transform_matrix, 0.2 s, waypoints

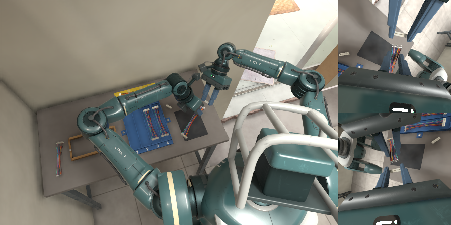R 435 5 938, -51 36 -78, 81 50 -30, 29. L 401 52 921, -8 -43 -90, -82 -48 31, 21. Base. Camera -48 243 1812, 46 -8 -89, -15 -99 1
right matrix: -0.288 0.810 -0.512 0.435 0.786 0.505 0.356 0.005 0.547 -0.300 -0.782 0.938; gripper: 0.029
left matrix: 0.567 -0.820 -0.085 0.401 -0.763 -0.483 -0.431 0.052 0.312 0.309 -0.899 0.921; gripper: 0.021
base: 0.000 0.000 0.000

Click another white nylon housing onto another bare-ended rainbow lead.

right matrix: -0.288 0.812 -0.508 0.430 0.789 0.502 0.355 0.008 0.543 -0.298 -0.785 0.934; gripper: 0.000
left matrix: 0.570 -0.818 -0.080 0.403 -0.759 -0.487 -0.433 0.047 0.315 0.307 -0.898 0.918; gripper: 0.000
